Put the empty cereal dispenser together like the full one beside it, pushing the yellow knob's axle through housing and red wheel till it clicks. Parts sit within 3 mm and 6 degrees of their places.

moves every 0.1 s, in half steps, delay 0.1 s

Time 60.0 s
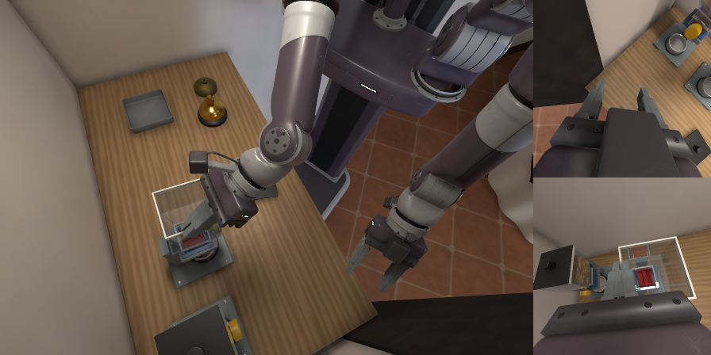C563 R475616276433562459457513589003e524552362 L562643260469576443412500547061e588533313

hold
hold
R499498505
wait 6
R498498504
R496502505502500499500
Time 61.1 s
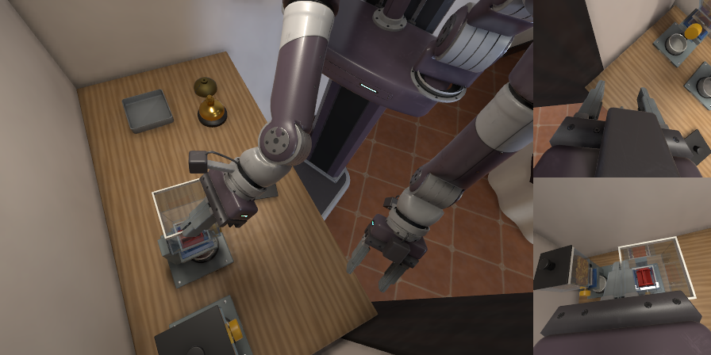C563 R475617276433562459457513589003e524552362 L562643260469576443412500547061e588533313

R494506506
R494508506
R493508504
R496508505502500499500
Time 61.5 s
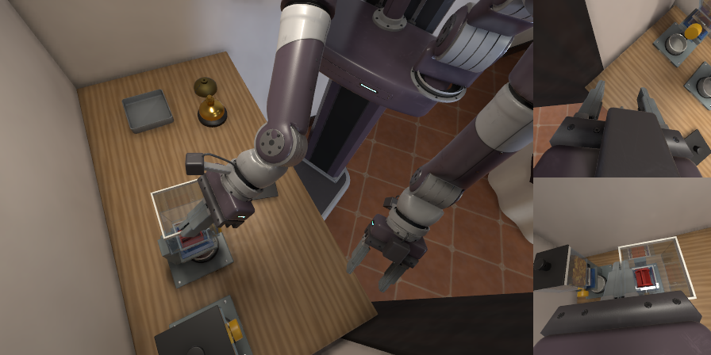C563 R474619276434563459457513589003e523553362 L562643260469576443412500547061e588533313

R498508504
R498508504
R498504501
R498500497
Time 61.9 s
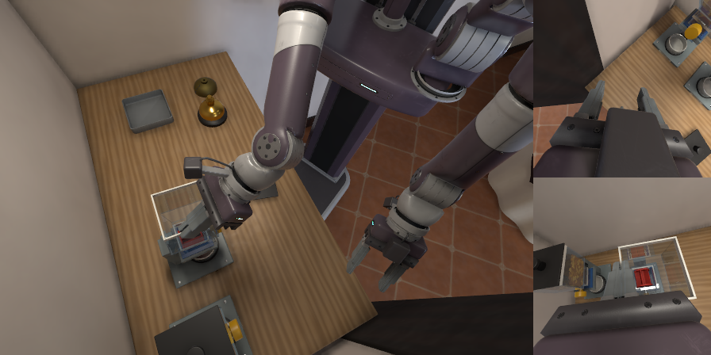C563 R473621276434564460457512589003e523554361 L562643260469576443412500547061e588533313

R496498493
R495500491
R495500491
R494500490500500500500
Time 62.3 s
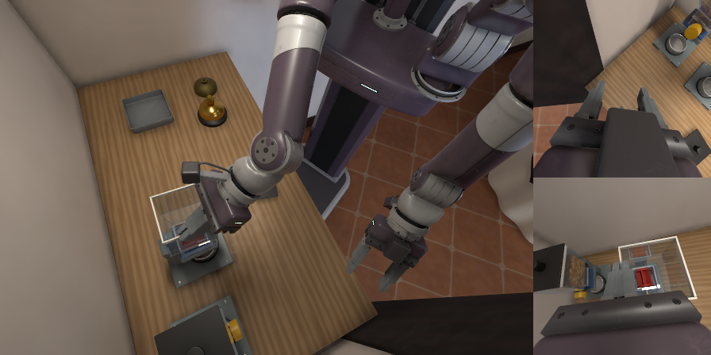C563 R473621274435565461458511590003e522555359 L563643260469576443412500547061e588533313

R491502489503500501500
R491506489504498500500
R493508488504498500500
R492508491504498500500
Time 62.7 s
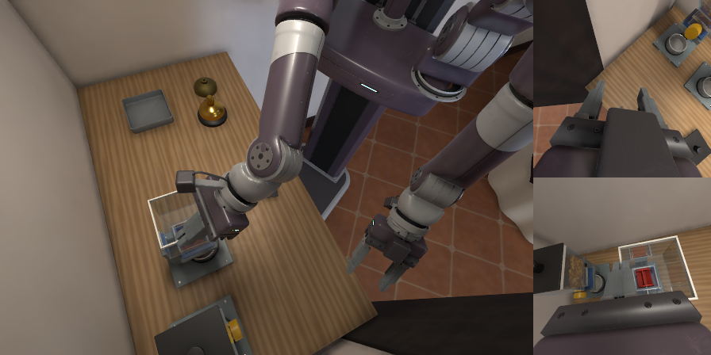C563 R472621272436568465458507590003e522558356 L563643260469576443412500547061e588533313

R492510491506498499500
R490512492505498497500
R491516494505498497500
R495516499508500498500
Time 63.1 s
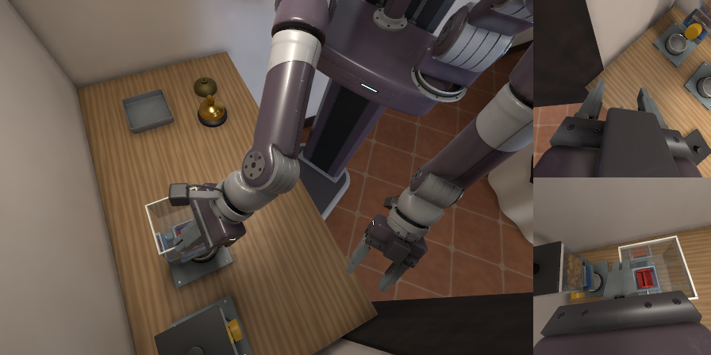C563 R471622270438572468457503590003e520561353 L562643260469576443412500547061e588533313

R499516503506500499500
R500516504
hold
R499498503500500500500
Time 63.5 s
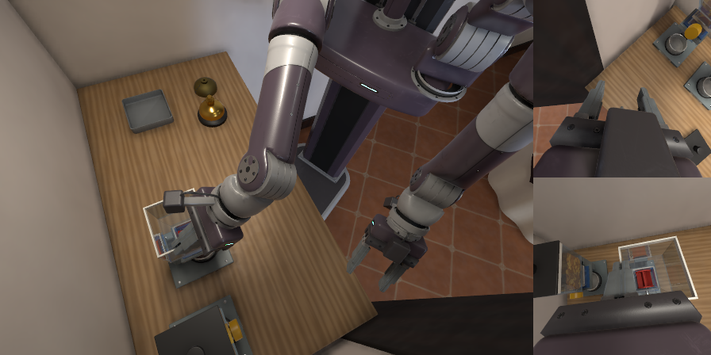C563 R471623270438573470457501590003e520562352 L563643260469576443412500547061e588533313

hold
R499498503
hold
hold
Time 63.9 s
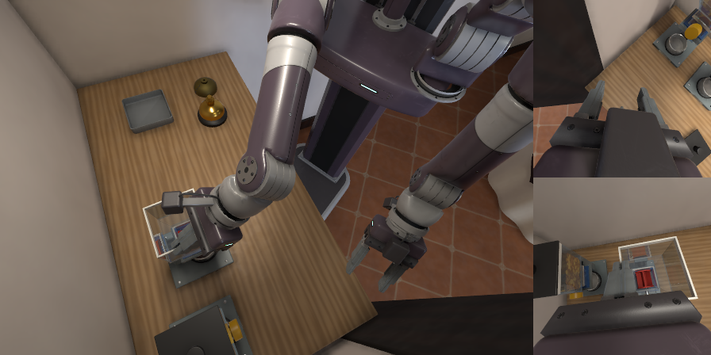C563 R471623270438573470457500590003e520562352 L562643260469576443412500547061e588533313

hold
hold
R500500500503500498500
R499500498506500499500
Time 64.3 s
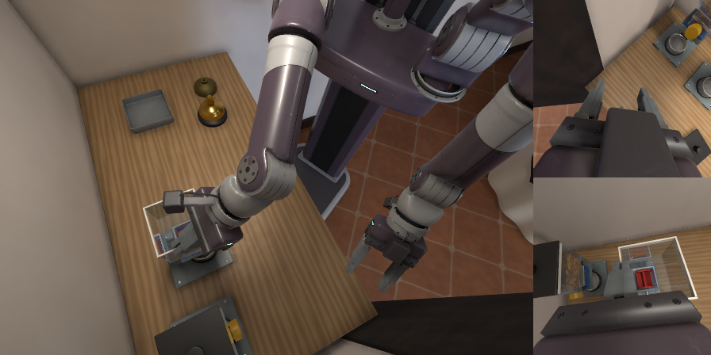C563 R471623270439573471457500590003e520563352 L562643260469576443412500547061e588533313

R501500502
R504498507500500500500
R505496511496500500500
R504498514494500501500
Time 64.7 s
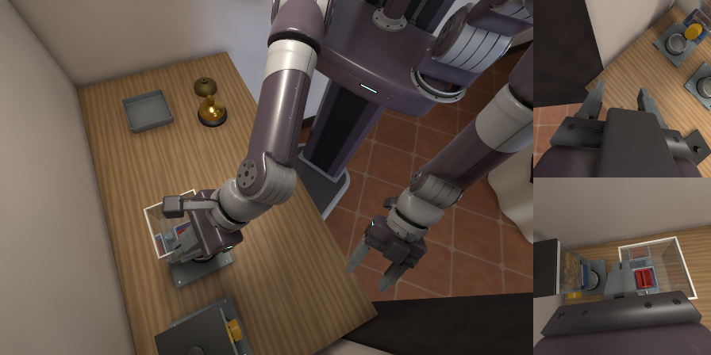C563 R471623270439574472457499590003e520562352 L562643260469576443412500547061e588533313

R503500512492500502500
R501504509494500501500
hold
hold
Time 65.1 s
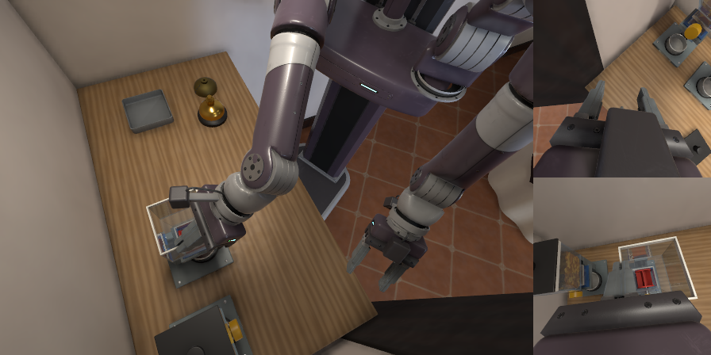C563 R472624271437571468457502590003e521560354 L563643260469576443412500547061e588533313

R499504505500500500518
hold
R499500503
hold
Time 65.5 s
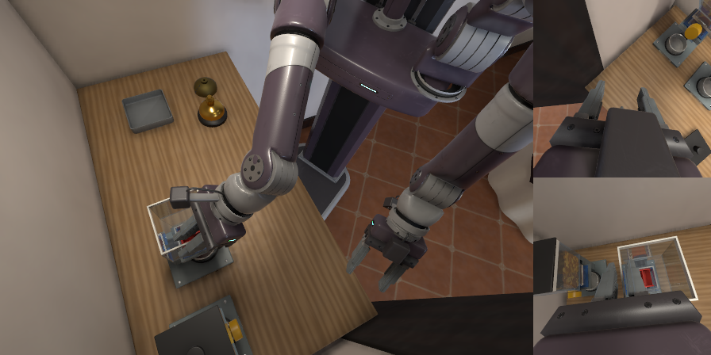C563 R471624271437571468457502590021e521561354 L562643260469576443412500547061e588533313

hold
hold
R508470509
R517444520499502498528
R534444548500506500500
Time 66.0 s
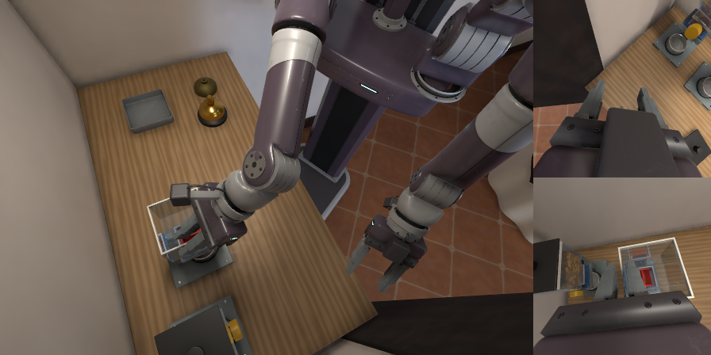C563 R474617274437571468458503591049e522555356 L562643260469576443412500547061e588533313

R547464577500510500500
R553496592501512502500
R551526595503512501500
R546556587503514501500
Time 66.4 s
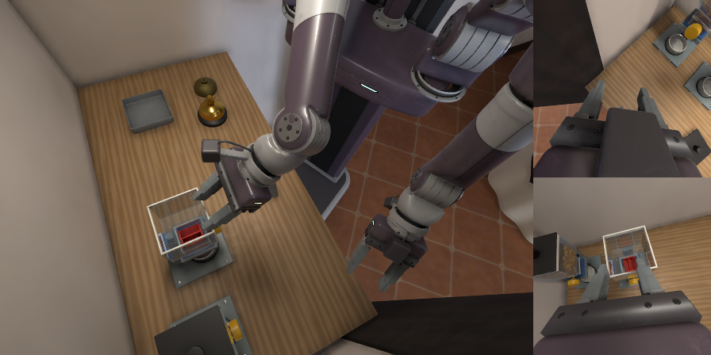C563 R485619291435571473464502593049e528544365 L563643260469576443412500547061e588533313

R541574578502514499500
R536586572503514501500
R535588565503514501500
R534586564501512502500
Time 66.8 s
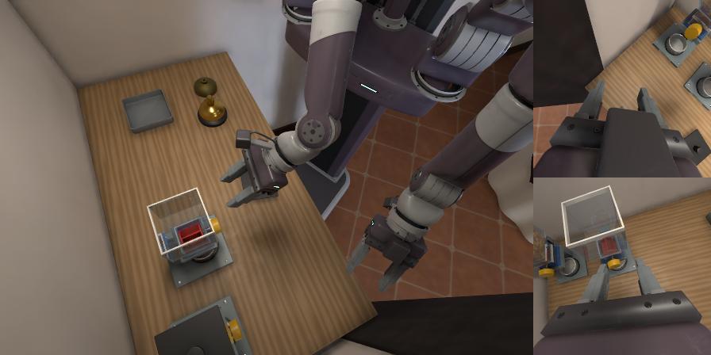C563 R493637305432571481474501597049e533549367 L562643260469576443412500547061e588533313

R533582562500510500500
R533578562502510499500
R533576562502510499500
R533572562500510500500
